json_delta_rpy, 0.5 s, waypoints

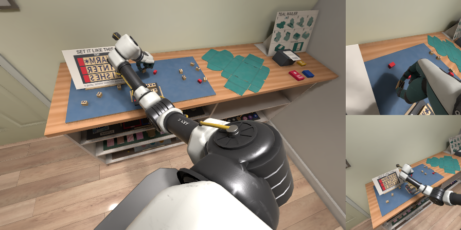R 624 -438 67, 21 0 -98, 2 -100 0, 8, tips 15 31 124, 16 63 125, 7 44 71, -10 40 62, -21 39 56. Base. Head -47 52. Camera 92 -58 567, 33 -45 -83, -73 -68 7

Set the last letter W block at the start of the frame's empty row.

{"arm": {"position": {"x": -98.0, "y": 31.5, "z": 0.0}, "rotation": {"roll": -0.2, "pitch": 0.1, "yaw": 31.7}, "grip": 0.00, "thumb": {"thumb_x": 1.8, "thumb_y": 16.5, "thumb_z": -4.9}, "index": {"index_x": 2.1, "index_y": -15.3, "index_z": -4.9}, "middle": {"middle_x": 0.0, "middle_y": 0.0, "middle_z": -4.4}, "ring": {"ring_x": 0.1, "ring_y": 0.5, "ring_z": -4.2}, "little": {"little_x": 0.2, "little_y": 1.1, "little_z": -3.1}}, "base": {"forward": 0.1, "left": -0.2, "turn_left": 0.0}}
